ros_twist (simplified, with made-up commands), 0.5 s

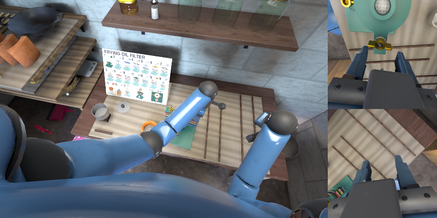R 439 -365 1110, 37 -29 -88, -62 -79 0, 50. L 506 -96 999, 2 -1 -100, 96 -26 2, 57. Base. Camera 95 9 1734, 48 10 -87, 19 -98 0

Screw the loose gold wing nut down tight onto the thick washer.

right_twist: {linear: {x: 0.000, y: 0.000, z: 0.000}, angular: {x: 0.00, y: 0.00, z: 0.00}}
right_gripper: {position: 0.050}
left_twist: {linear: {x: 0.003, y: 0.013, z: 0.001}, angular: {x: 0.00, y: 0.00, z: 0.00}}
left_gripper: {position: 0.058}
cmd_vel: {linear: {x: -0.001, y: 0.002}, angular: {z: 0.006}}
